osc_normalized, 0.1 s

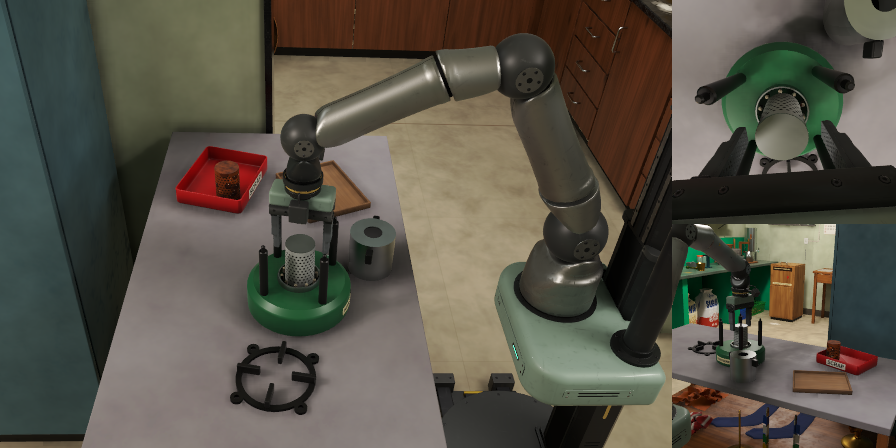R 556 14 948, 0 0 -100, -98 21 0, 80. Base. Camera 575 994 1753, -6 -79 -61, -100 5 5

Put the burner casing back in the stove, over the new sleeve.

[-0.090, -0.056, 0.064, 0.000, 0.000, 0.000, -0.45, 0.000, 0.000, 0.000]
